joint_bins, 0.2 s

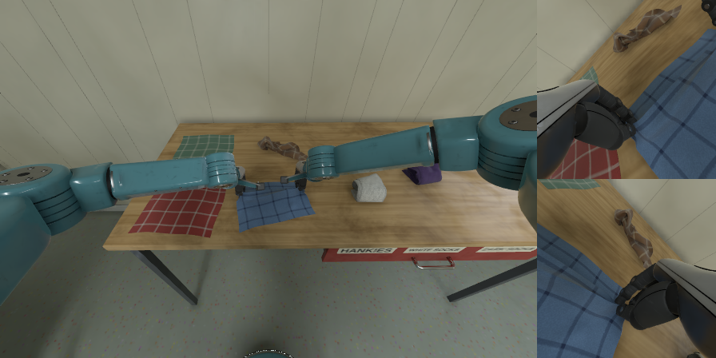R joints 107 21 -124 90 -127 50 -89, 601 -107 847, 0 0 -100, 100 0 0, 0, tips 15 47 121, 23 57 125, 3 54 124. L joints 85 26 -94 94 40 -71 81, 579 92 844, 0 0 -100, -100 -3 0, 0, tips 15 -49 121, 22 -58 126, 5 -53 124. Torso joints 264. Base. Head 0 45. Camera 167 0 1321, 71 0 -71, 0 -100 0

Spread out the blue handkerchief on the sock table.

134 129 130 129 136 130 121 0 128 128 128 128 128 128 128 128 128 132 129 132 125 136 132 117 0 128 128 128 128 128 128 128 128 128 128 128 128 128 128 128
